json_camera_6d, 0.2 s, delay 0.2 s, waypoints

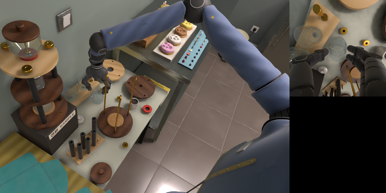R -268 -43 1236, -17 61 78, 99 11 12, 55, tips 0 -39 176, 15 38 178, -15 38 178. Camera 1816, 18 -61 -77
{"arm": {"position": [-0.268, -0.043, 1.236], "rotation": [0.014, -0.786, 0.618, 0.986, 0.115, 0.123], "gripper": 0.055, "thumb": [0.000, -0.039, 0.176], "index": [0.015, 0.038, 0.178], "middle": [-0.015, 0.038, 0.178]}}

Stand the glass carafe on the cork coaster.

{"arm": {"position": [-0.268, -0.043, 1.236], "rotation": [0.014, -0.786, 0.618, 0.986, 0.114, 0.123], "gripper": 0.029, "thumb": [0.000, -0.027, 0.175], "index": [0.015, 0.027, 0.177], "middle": [-0.015, 0.027, 0.177]}}
